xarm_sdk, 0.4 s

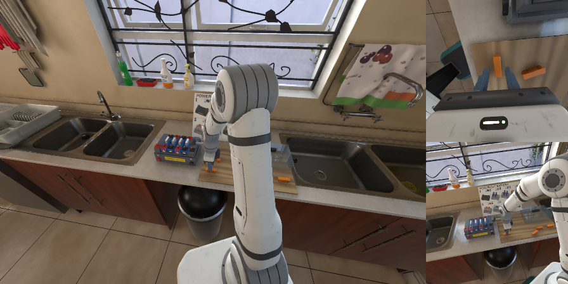R 503 7 61, 0 0 -100, 91 -41 0, 36. Base. Camera 5 128 673, 73 -19 -66, -26 -97 0
arm.set_servo_cartesian([503.1, 7.4, 61.4, 179.9, -0.1, 65.6])
arm.set_gripper_position(277)
base.move(0.0, 0.0, 0.0)

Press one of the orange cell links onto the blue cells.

arm.set_servo_cartesian([504.1, 5.8, 41.0, 179.9, -0.1, 65.7])
base.move(0.2, 0.0, 0.0)
